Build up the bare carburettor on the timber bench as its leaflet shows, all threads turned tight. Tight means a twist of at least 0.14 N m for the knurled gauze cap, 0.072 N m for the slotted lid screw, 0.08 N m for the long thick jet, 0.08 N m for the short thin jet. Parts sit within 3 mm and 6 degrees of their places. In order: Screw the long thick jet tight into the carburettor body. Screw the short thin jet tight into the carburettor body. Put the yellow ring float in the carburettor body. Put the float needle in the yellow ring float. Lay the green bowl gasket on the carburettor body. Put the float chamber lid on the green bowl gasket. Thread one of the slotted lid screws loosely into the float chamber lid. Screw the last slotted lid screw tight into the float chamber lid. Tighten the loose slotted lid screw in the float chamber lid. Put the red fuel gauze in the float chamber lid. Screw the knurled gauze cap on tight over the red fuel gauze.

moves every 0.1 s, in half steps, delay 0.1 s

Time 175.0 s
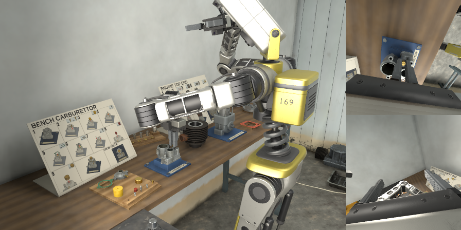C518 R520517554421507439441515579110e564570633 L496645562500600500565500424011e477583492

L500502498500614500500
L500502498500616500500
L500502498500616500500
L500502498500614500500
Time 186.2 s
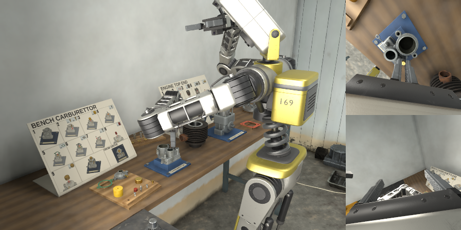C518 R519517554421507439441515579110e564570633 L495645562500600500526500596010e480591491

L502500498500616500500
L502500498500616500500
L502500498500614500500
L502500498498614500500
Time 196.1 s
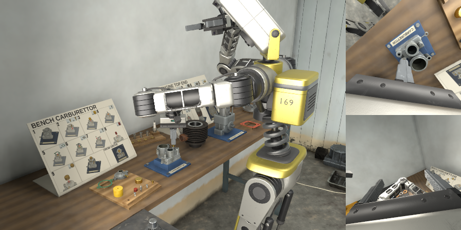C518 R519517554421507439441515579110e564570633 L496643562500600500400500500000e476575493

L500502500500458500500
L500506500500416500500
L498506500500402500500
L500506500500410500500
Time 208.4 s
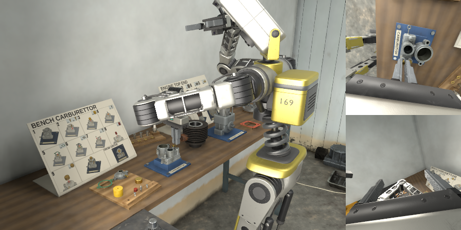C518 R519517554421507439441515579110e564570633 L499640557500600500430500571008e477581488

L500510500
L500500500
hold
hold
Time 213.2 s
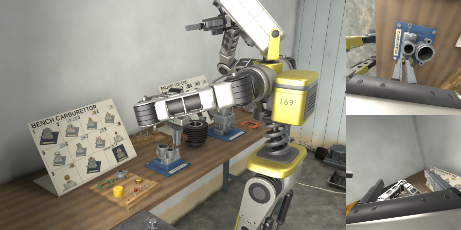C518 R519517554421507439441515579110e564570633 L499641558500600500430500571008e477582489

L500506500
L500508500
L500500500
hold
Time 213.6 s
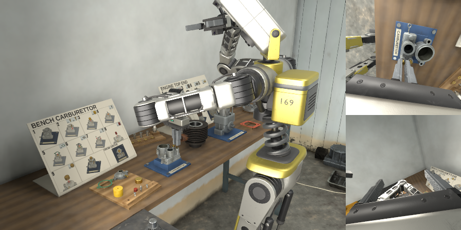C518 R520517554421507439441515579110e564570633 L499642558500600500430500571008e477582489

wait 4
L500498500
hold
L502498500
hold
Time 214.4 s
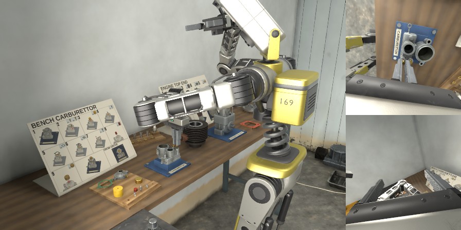C518 R519517554421507439441515579110e564570633 L499641558500600500430500571008e477582489

L502498500
hold
hold
hold
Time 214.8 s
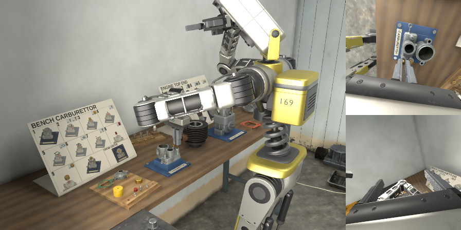C518 R519517554421507439441515579110e564570633 L500641558500600500430500571008e477582489

L500502500
L500504500
L500506500
L500506500
L500508500
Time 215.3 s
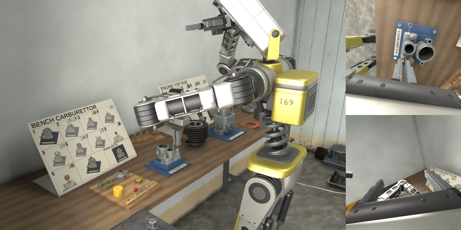C518 R520517554421507439441515579110e564570633 L500642558500600500430500571008e477582489

L500510500
L500500500
hold
hold
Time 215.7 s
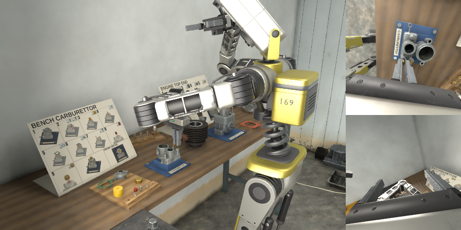C518 R519517554421507439441515579110e564570633 L500642558500600500430500571008e477582489

hold
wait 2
L500498500
hold
L498498500
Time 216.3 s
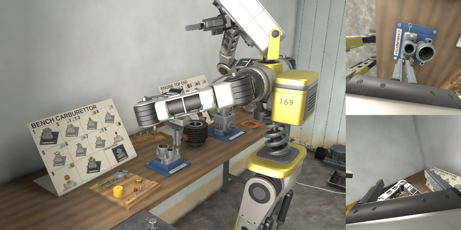C518 R519517554421507439441515579110e564570633 L500642558500600500430500571008e477582489

L496498502
hold
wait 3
L502500500
hold
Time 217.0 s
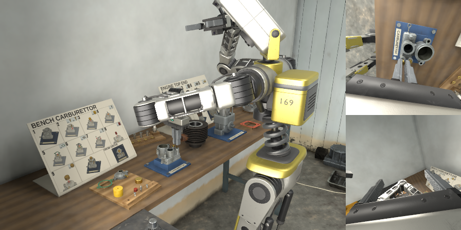C518 R519517554421507439441515579110e564570633 L499641558500600500430500571008e477582490

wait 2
L500502500
L500504500
L500506500
L500506500
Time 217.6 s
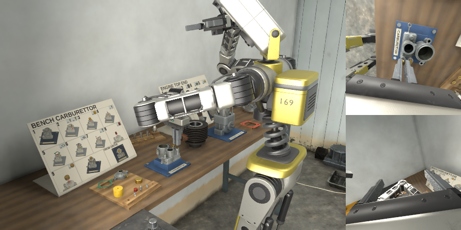C518 R519517554421507439441515579110e564570633 L500642558500600500430500571008e477582490

L500508500
L500510500
L500500500
L498500498
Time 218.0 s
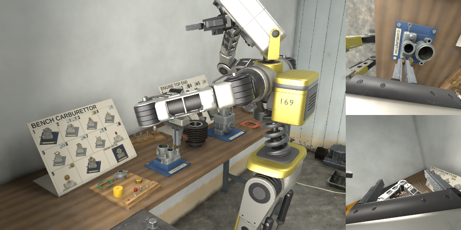C518 R520517554421507439441515579110e564570633 L500642558500600500430500571008e477582490

hold
hold
hold
hold
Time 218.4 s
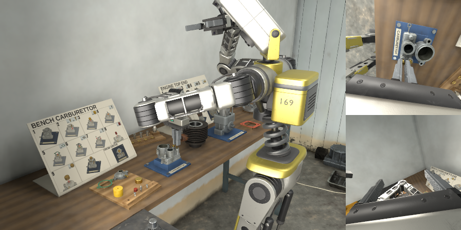C518 R519517554421507439441515579110e564570633 L499642558500600500430500571008e477582489

L500498500
hold
L502498498
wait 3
L502500498
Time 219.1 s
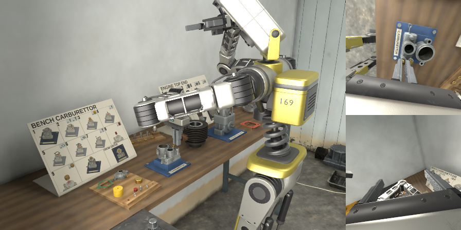C518 R519517554421507439441515579110e564570633 L500641558500600500430500571008e477582489

hold
hold
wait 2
L500504500
L500506500
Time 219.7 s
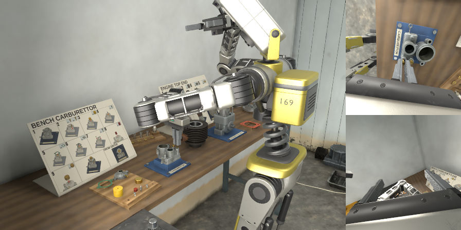C518 R519517554421507439441515579110e564570633 L500641557500600500430500571008e477582489

L500506500
L500508500
L500510500
L500500500
hold
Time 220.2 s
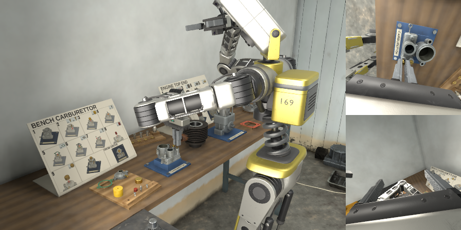C518 R520517554421507439441515579110e564570633 L500642557500600500430500571008e477582489

hold
hold
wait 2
L500498500
hold
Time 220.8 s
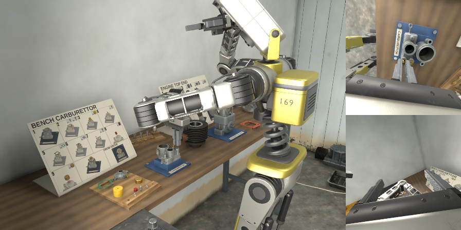C518 R519517554421507439441515579110e564570633 L500642557500600500430500571008e477582489

hold
L500498500
hold
hold
L498500504
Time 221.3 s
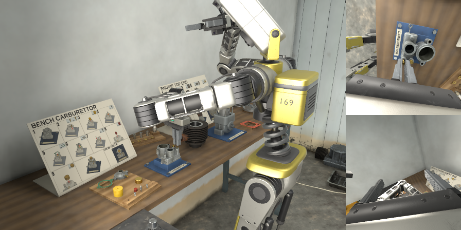C518 R519517554421507439441515579110e564570633 L500641557500600500430500571008e477582489

L499500506
hold
L500500502
hold
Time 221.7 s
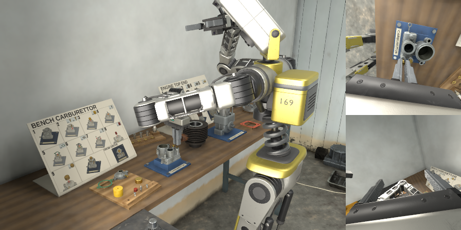C518 R519517554421507439441515579110e564570633 L500641558500600500430500571008e477582490

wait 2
L500502500
L500506500
L500506500
L500506500
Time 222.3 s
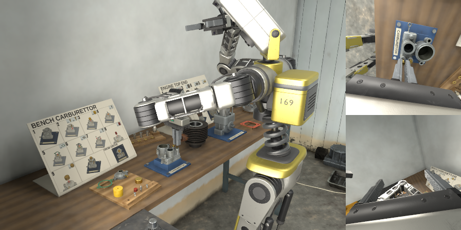C518 R520517554421507439441515579110e564570633 L500642558500600500430500571008e477582490

L500510500
L500500500
hold
hold
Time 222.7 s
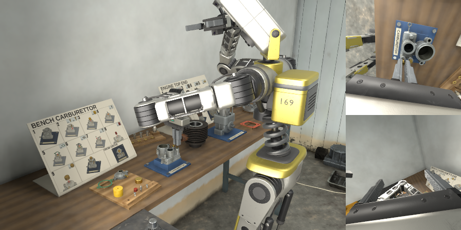C518 R519517554421507439441515579110e564570633 L500642558500600500430500571008e477582490

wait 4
L502502500
hold
L504502500
hold
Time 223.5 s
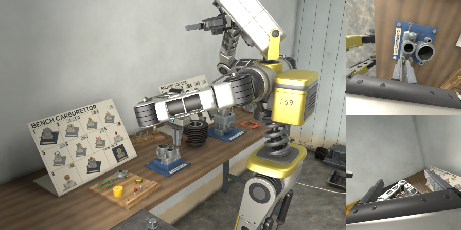C518 R519517554421507439441515579110e564570633 L500642558500600500430500571008e477582490

L502504500
hold
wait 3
L498504498
L498508498
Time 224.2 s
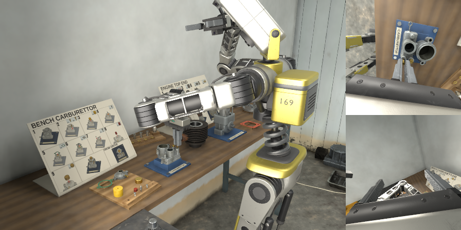C518 R519517554421507439441515579110e564570633 L500642558500600500430500571008e477583490

L498510498
L498508498
L498508498
L498508498
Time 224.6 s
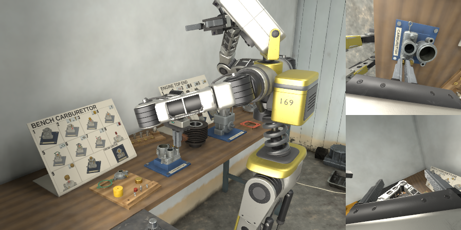C518 R519517554421507439441515579110e564570633 L500644558500600500430500571008e477583490

L498508498
L500506500
hold
hold
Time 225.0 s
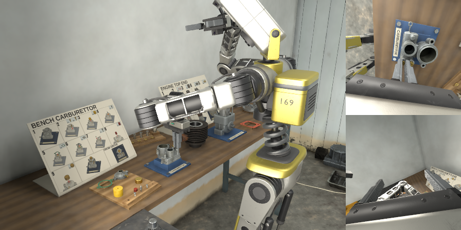C518 R519517554421507439441515579110e564570633 L500645558500600500430500571008e477584490

L500500500
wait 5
L500500500500548500500
L500500500500596498500
L500500500500612498500
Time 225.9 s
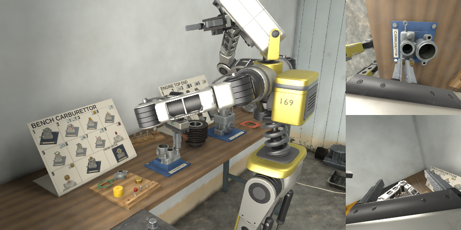C518 R519517554421507439441515579110e564570633 L500645558500600500450500586008e477584490

L500500500500614500500
L498500500500616500500e496484504
L498500500500614500500
L500500500502614500500
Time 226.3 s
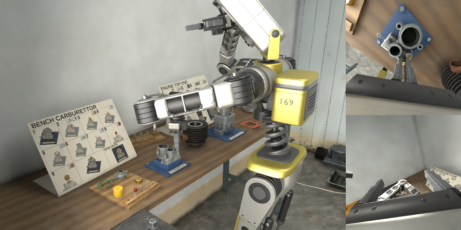C518 R520517554421507439441515579110e564570633 L500645558501600499533500594008e477581491

L500500502502616500500e496482504
L500500502500616500500
L500500502500614500500
L500500502502614500500
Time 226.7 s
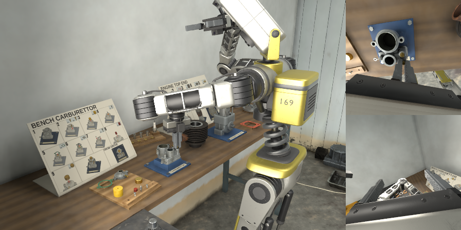C518 R519517554421507439441515579110e564570633 L500645558500600499593500536008e476577491

L500500502502614498500
L500500502500614498500
L500500502500616500500e499486506
L500500502502616500500
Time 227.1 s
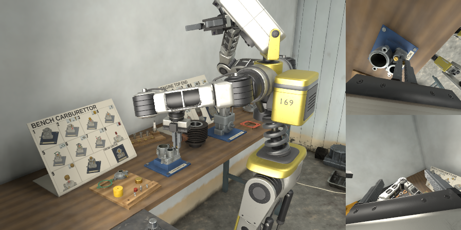C518 R519517554421507439441515579110e564570633 L500645558500600499588499452008e476575492

L500500502502616500500
L500500502500614498500
L500500502500614498500e499486506
L502500502502616500500
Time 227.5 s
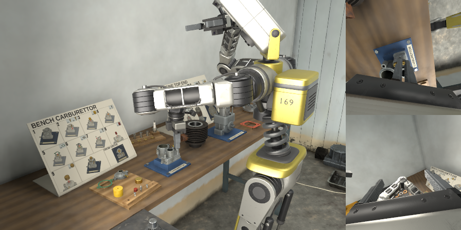C518 R519517554421507439441515579110e564570633 L500645558500600499520499402008e475573493

L502500502502616500500
L502500500500616500500
L502500500500616500500
L502500500500614500500e501486508
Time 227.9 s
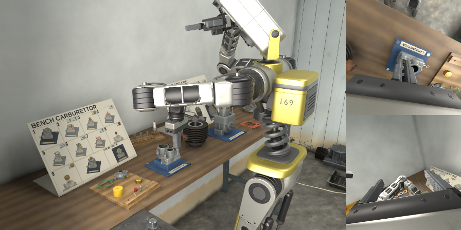C518 R519517554421507439441515579110e564570633 L500645558500600500437500422008e475570493

L500500500500606498500
L500500500500566498500
L500500500500524500500
hold
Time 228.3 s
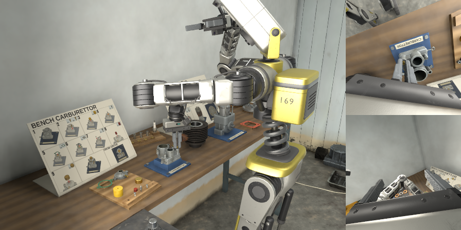C518 R519517554421507439441515579110e564570633 L500645558500600500404500473008e475568494

hold
L500494500500466500510
L500488500500432500504
L500490498500410500500
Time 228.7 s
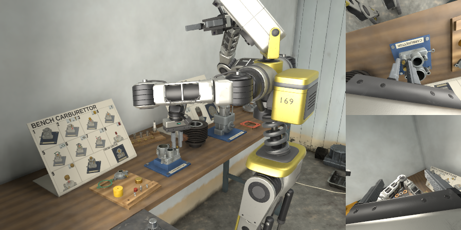C518 R519517554421507439441515579110e564570633 L500644558500600500410500457018e475568494

L500496500500398500500e500504498
L500500500500392500500
L500500500500392500500
L500500500500392500500
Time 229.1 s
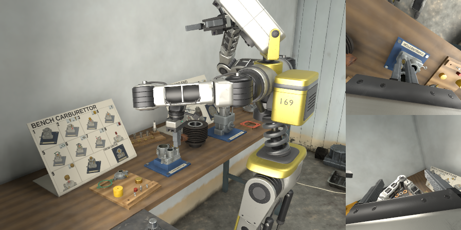C518 R519517554421507439441515579110e564570633 L500644558500600500475500403012e475570493

L500500500500392500500e500502498
L500500500500392500500
L500500500500392500500
L500500500500390500500
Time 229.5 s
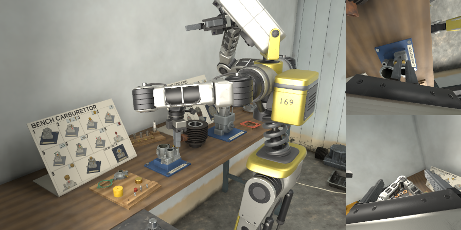C518 R519517554421507439441515579110e564570633 L500644558500600500544500410012e475571493

L500500500500390500500
L500500500500392500500
L500500500500392500500
L500500500500392500500e500502498
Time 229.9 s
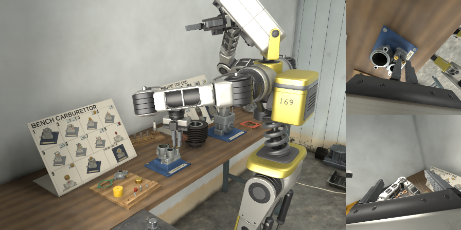C518 R519517554421507439441515579110e564570633 L500643558500600500598500482012e476575491

L500500498498392500500
L500500500498392500500
L500500500500392500500
L500500500500392502500
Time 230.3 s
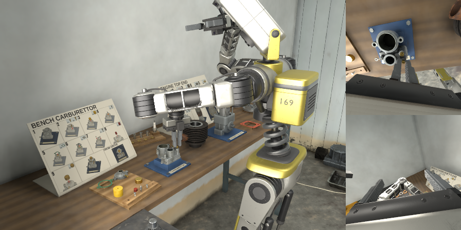C518 R519517554421507439441515579110e564570633 L500644558501600500586500551012e476576491

L500502500500394500500
L500506502500404500500
L500512500500420500500
L500508500500454500500
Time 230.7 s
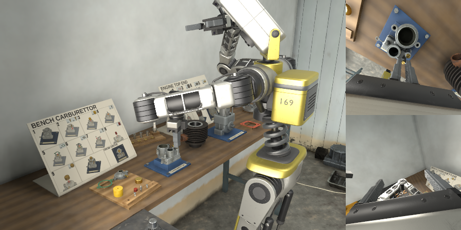C518 R519517554421507439441515579110e564570633 L500644558500600500528500596012e476579491

L500502498500484500500
hold
L500500500
L500500500500508500488e498490504
